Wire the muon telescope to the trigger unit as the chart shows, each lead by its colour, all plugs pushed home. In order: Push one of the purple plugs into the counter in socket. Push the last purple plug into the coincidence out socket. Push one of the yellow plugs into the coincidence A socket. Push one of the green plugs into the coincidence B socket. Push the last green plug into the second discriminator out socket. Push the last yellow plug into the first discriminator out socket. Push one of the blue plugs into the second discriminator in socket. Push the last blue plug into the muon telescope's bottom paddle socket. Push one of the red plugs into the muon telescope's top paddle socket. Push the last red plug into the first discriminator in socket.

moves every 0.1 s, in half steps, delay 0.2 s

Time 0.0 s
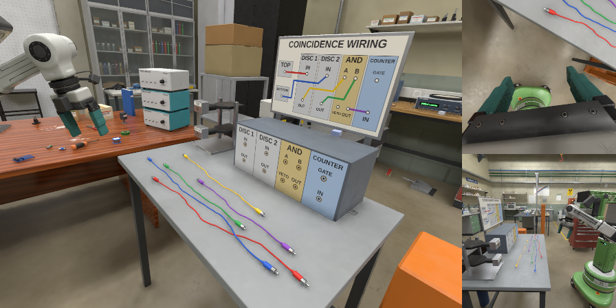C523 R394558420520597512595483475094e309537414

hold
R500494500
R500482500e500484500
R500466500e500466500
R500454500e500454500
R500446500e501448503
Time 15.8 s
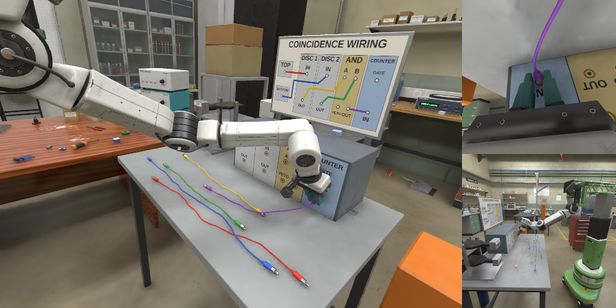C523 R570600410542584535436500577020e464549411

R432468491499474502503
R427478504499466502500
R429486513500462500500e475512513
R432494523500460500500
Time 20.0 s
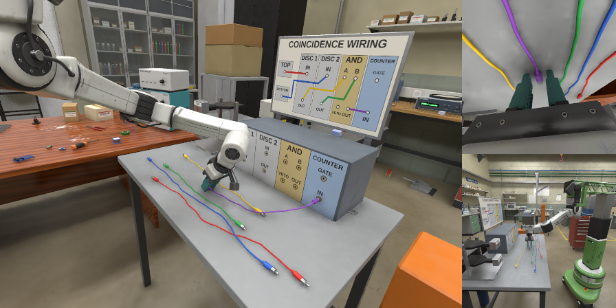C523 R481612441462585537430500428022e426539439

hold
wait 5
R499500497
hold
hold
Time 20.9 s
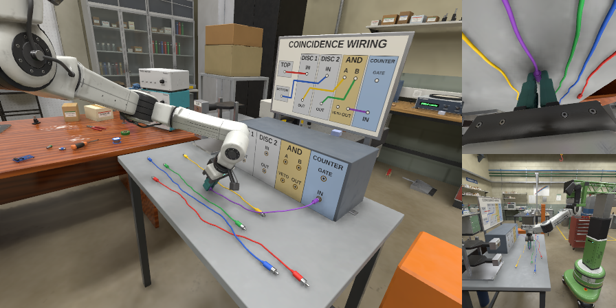C523 R481612441462585537430500428011e426539439

hold
R507480499500506500500
R517460496500512500500e512462512
R526452496500524500500e521440518
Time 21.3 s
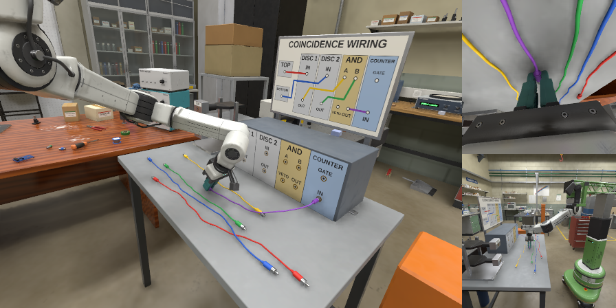C523 R481611441463585538429500430011e426539440

R529456497500534500500e520444515
R535462495498538499500e516460509
R540468493498538499500e516470504
R544476493500538500500e519474502
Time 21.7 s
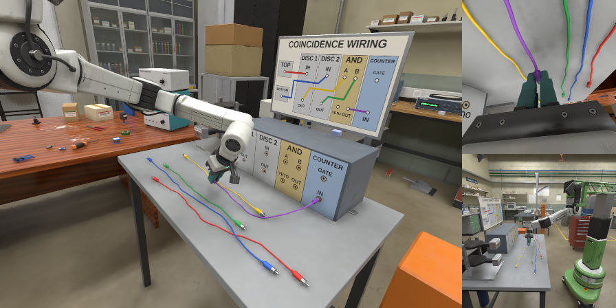C523 R487601440472585545415500447011e430528443

R544484493500540500500e520476500
R546488494500540500500
R547492492500538500500
R548496490500538500500
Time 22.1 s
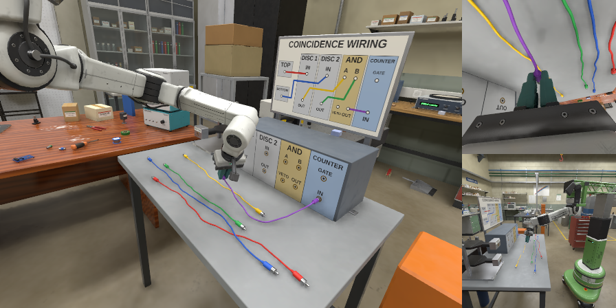C523 R497598438485585551404500473011e434523443

R548496490501540498500
R548496490501540498500
R546498489500540500500
R546498489500538500500
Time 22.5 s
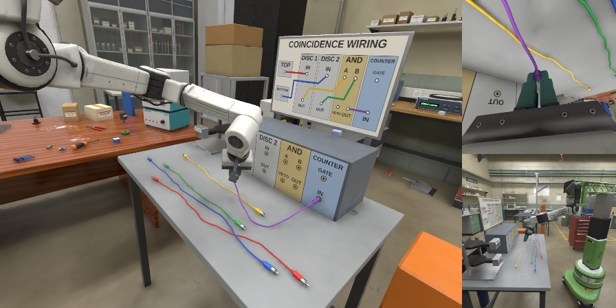C523 R508597436502585553400500505011e437521442

R546498489500538500500
R547498487500540500500
R547500487500540500500
R547500485498538499500
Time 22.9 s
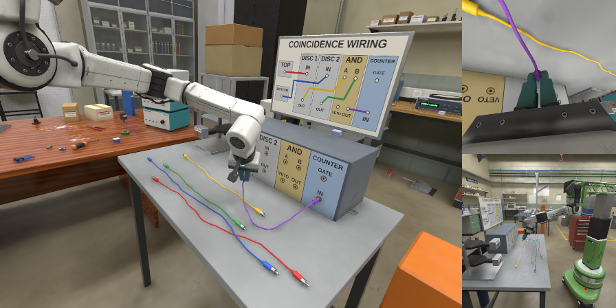C523 R517597434515585551404499530011e439519441

R547502485498538499500
R548502484501540498500e510492498
R549504482501540498500e512490497
R550504480500538500500
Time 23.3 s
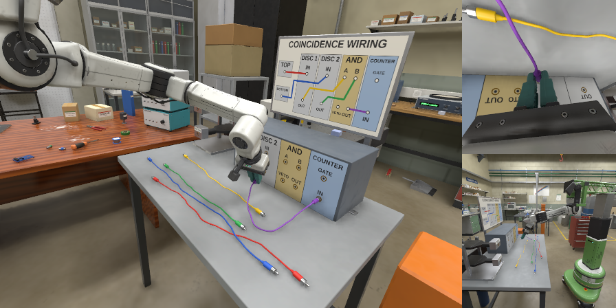C523 R527597431529585544417500555011e441518441

R547504481500536500500
R542506483500528500500
R537506485498520499500
R522504490
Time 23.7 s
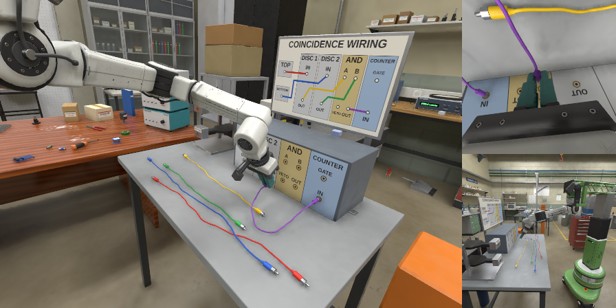C523 R537598427539585536433499574011e444518439

R508500497
hold
hold
R522504494e522496490
R545506491
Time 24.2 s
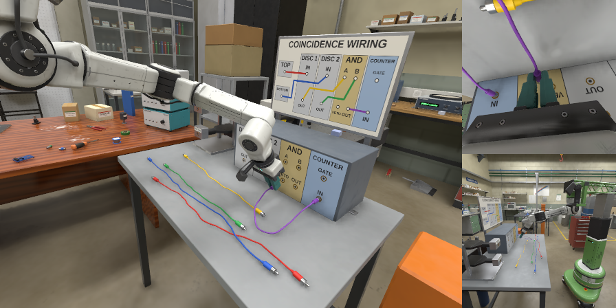C523 R540599426541585533436500577011e446519439

R558508492502500501500
R555506497
R543504505
R529500514
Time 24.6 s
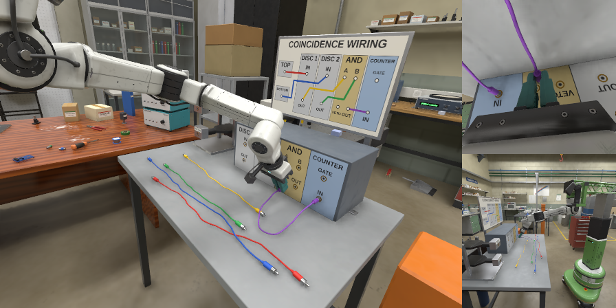C523 R549600425540585534436500577011e455521433

R519498517502500496500
R517500516
R518500514503500497500
R519500517504500495500
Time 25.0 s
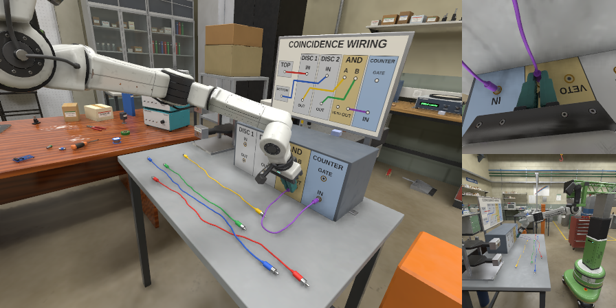C523 R555601427541585534436500577011e457522431

R516502513
hold
hold
R509500508502502496500e504492500
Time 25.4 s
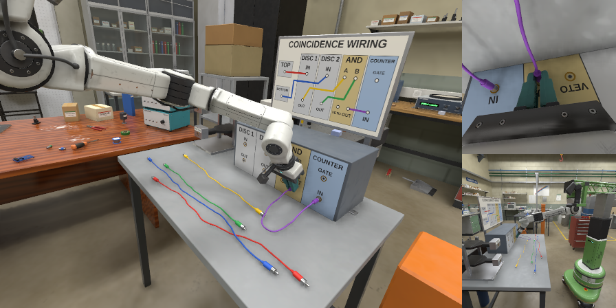C523 R556601428541584535436500577011e458522430

R505500504501502498500e502494501
R502500501500500500500
R499500497
R497500497500500500500
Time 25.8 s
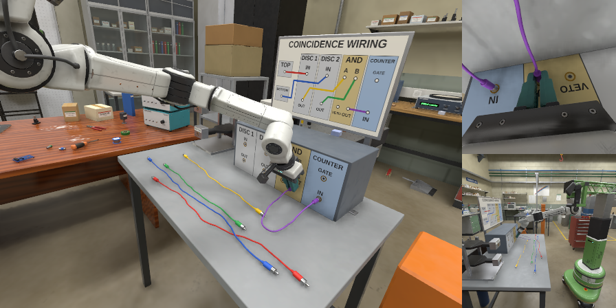C523 R556601428541585534437500577011e458521431

hold
hold
R497500497497500501510
R497500497497500501509
hold
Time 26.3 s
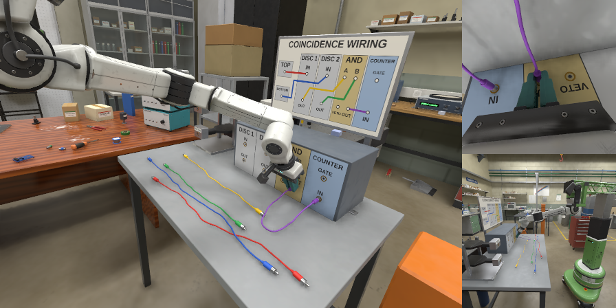C523 R556601428541585534436500577011e458521431

hold
hold
hold
hold
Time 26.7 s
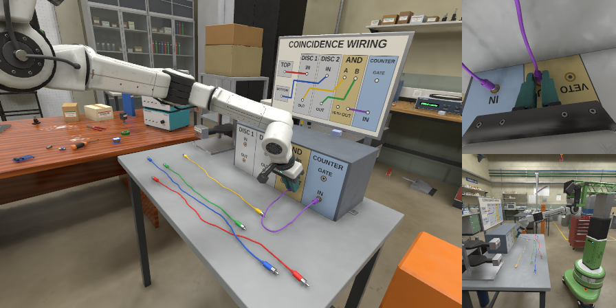C523 R556601428541585533436500577020e458522431

hold
R482482486
R464466472500502500500
R462466471500516500500
R472478475500528500500e465476526
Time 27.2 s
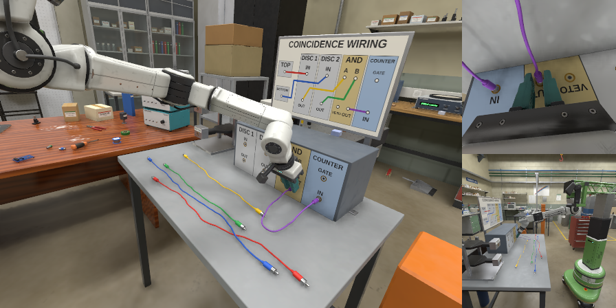C523 R552597425541585533437500578020e455519433

R478488480500536500500
R483490484500538500500
R483494484500538500500
R483494484500540500500
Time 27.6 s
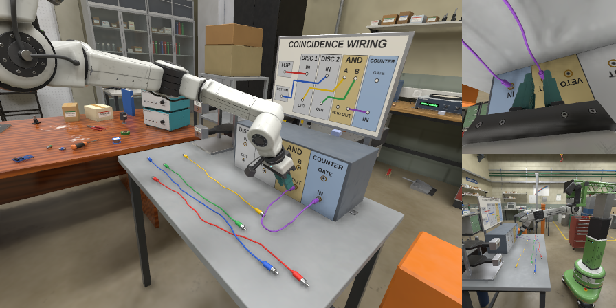C523 R548594421547585525454500589020e448516438

R481496483500540500500e470494515
R482498486500538500500e470490515
R480502485500538500500
R479504487500538500500
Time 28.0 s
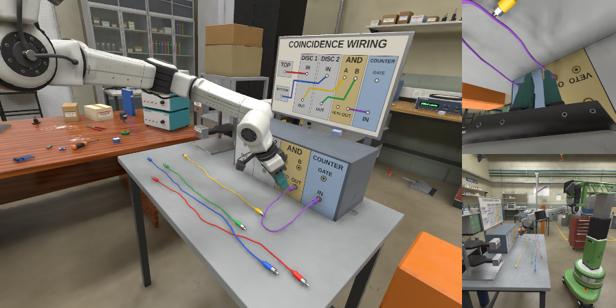C523 R544593417552585511481500598020e441515442

R481506488500540500500
R481508488499540502500
R481508490500540500500
R481508490500540500500
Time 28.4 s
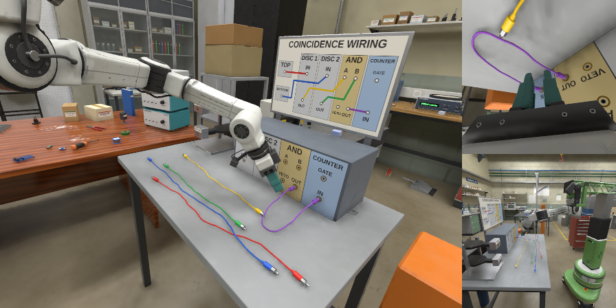C523 R540594415552585496509499600020e435517444

R481510490500538500500
R481510490500538500500e478530500
R479510489500540500500e484530497
R478510491500540500500e486530496
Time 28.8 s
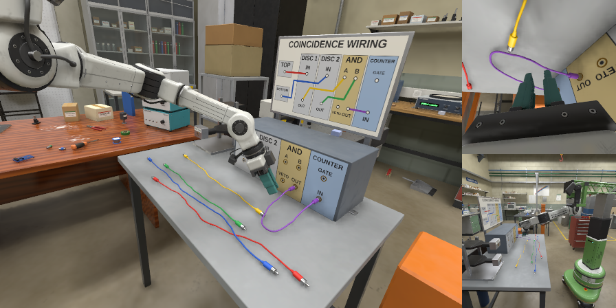C523 R536596412549585481536500593020e430523444

R479512489500540500500e492530494
R477514488500540500500e494528493
R476512490500538500500e496524494
R475514492500536500500e496522494
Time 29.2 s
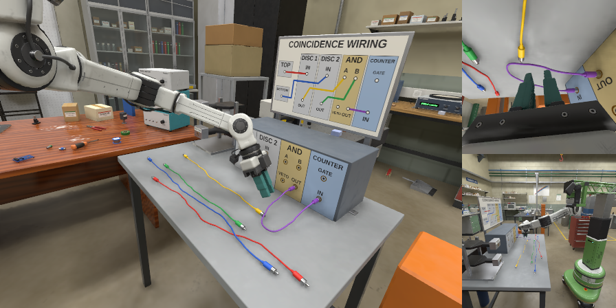C523 R531599410541585468561500579020e428529443

R475516492500528500500e495518496
R475516492500518500500
R485510494500508500500
hold
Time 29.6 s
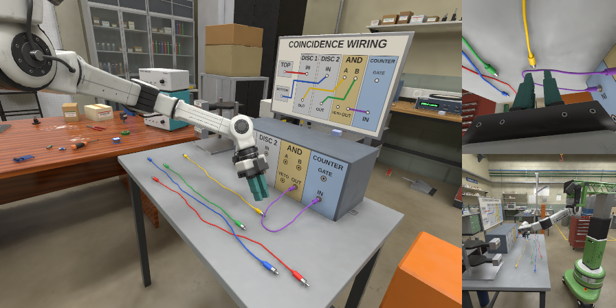C523 R526602409533585459578500563020e426533442

hold
R500500500
R500502500
R502518494500502500500
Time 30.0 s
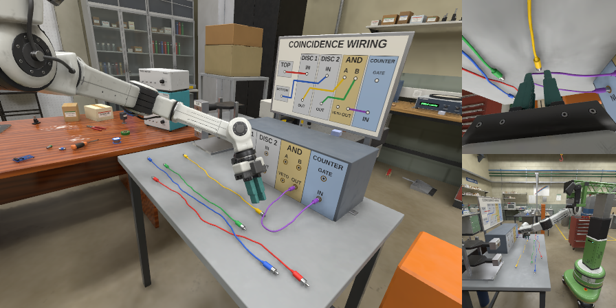C523 R525603408532585459579500561020e426533442

R506536492500504500500
R507542490
R504536495
R503520497
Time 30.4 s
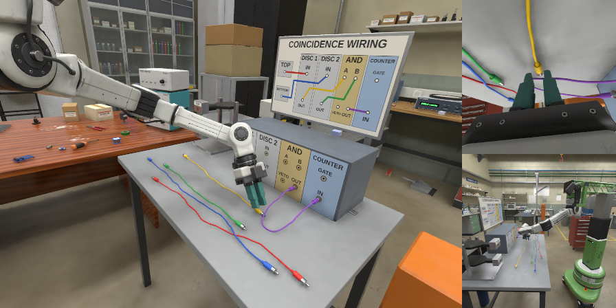C523 R526609407532585458580500560020e428537440

hold
R501500498
R498500499500500500480
hold
hold
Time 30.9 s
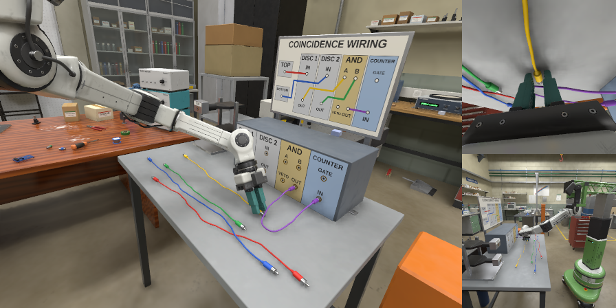C523 R526612406532585458580500560020e428539439

hold
hold
hold
hold
hold
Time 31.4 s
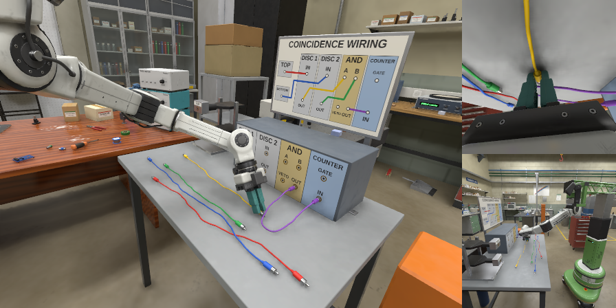C523 R526612406532585458580500560011e428539439

R495488511500496500500e490482509
R489474521500490500500e480474516
R491464522500478500500
R499464513500468500500
R502464510500462500500
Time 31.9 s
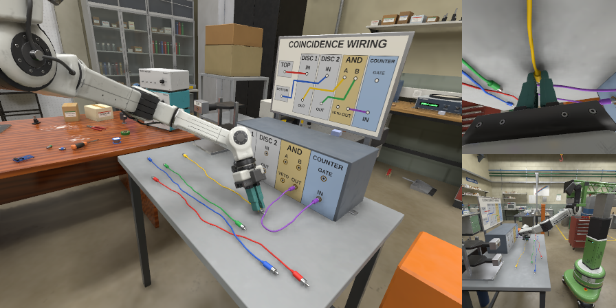C523 R525608409534585460577500564011e425535442

R505464509500462500500
R505466509500462500500
R505466509500462500500e498450514
R506468511500462500500e503448512
